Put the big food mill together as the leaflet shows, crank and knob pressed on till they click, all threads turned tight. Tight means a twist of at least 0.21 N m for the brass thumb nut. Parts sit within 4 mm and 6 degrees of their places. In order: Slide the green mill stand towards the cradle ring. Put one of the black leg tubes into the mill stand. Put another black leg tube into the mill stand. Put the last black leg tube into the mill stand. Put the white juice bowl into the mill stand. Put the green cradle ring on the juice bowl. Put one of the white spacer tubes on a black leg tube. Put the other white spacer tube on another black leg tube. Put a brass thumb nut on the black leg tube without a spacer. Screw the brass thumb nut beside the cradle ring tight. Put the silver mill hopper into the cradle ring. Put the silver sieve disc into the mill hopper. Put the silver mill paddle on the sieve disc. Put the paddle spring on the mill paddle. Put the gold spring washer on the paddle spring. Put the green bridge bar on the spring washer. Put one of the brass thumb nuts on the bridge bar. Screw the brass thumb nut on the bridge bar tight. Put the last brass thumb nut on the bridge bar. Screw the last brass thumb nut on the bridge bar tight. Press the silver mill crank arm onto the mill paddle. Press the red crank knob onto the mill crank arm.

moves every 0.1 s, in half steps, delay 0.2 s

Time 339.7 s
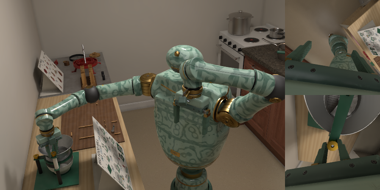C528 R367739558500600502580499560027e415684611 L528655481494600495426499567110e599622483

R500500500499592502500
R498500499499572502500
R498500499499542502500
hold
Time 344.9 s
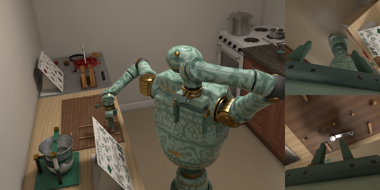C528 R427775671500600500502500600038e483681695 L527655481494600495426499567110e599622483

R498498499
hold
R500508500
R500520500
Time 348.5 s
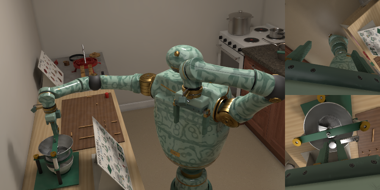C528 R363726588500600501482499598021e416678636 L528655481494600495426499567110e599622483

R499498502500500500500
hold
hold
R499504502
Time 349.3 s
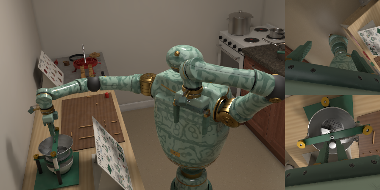C528 R361726586499600501482499598021e416678633 L528655481494600495426499567110e599622483

R502516501
R502510501
R502506501
R500506500
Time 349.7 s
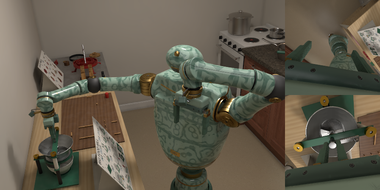C528 R361731586499600502482498598021e416680633 L528655481494600495426499567110e599622483

R500508500
R500508500
R502508501
hold
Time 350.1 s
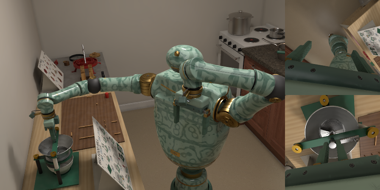C528 R361733586499600502482498598021e416681633 L528655481494600495426499567110e599622483

hold
hold
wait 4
R502500501
R502506501
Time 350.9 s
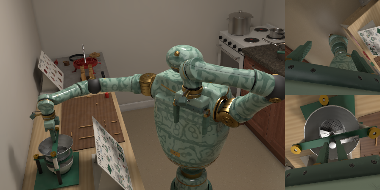C528 R361734586499600502482498598021e416681633 L528655481494600495426499567110e599622483

R501514502
R499518502
R499522502
R500528500
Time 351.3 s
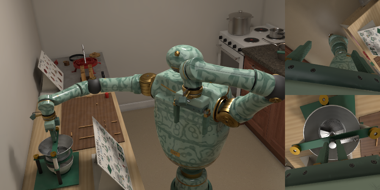C528 R362735586499600501482498598021e416682634 L528655481494600495426499567110e599622483

R499528502
hold
hold
R499522502
R499518502
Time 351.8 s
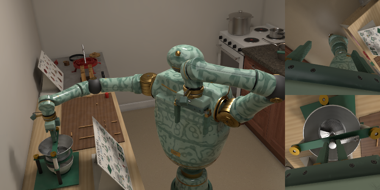C528 R362736586498600501482498598021e416682634 L528655481494600495426499567110e599622483

R499510502
R499502502
R499496502
R501492502
R502492501
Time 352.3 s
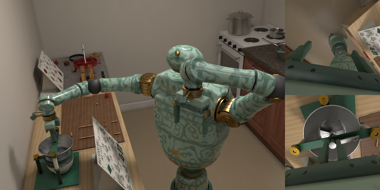C528 R361736586499600502482498598021e416682634 L528655481494600496426499567110e599622483

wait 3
R502496501
R502498501
R502500501500500500517
hold
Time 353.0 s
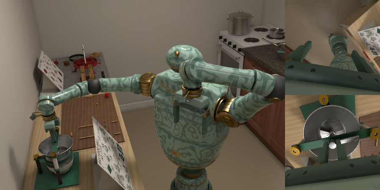C528 R361735586499600502482498598021e416682634 L527655481494600495426499567110e599622483

hold
hold
R501496502
R503474511
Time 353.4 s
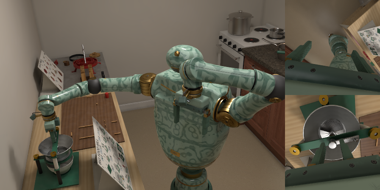C528 R361735586499600502482498598038e416682634 L528655481494600495426499567110e599622483

R506452523
R512454543
R518474566500502500508
R523500590500504500500
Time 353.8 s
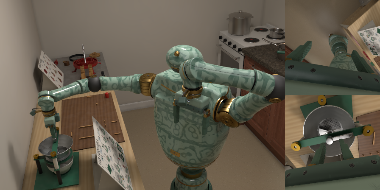C528 R362729589499600501482498598038e416680636 L528655481494600496426499567110e599622483

R527520611500504500500
R531534626500504500500
R535540634501506498500
R536542636499506498500
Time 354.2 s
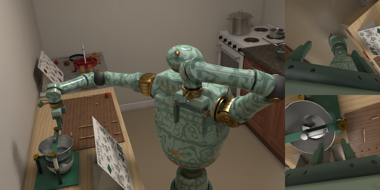C528 R367730609499600501484498599046e422679652 L528655481494600496426499567110e599622483

R534546636498504499500
R534560629500504500500e561490567
R531578618500506500500
R525598597
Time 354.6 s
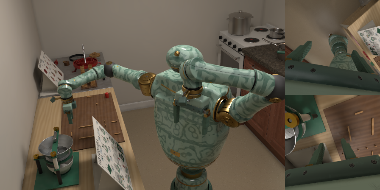C528 R375740638499600501488499599046e436675672 L528655481494600496426499567110e599622483

R518610579
R513602552500502500500
R507582531
R504546516
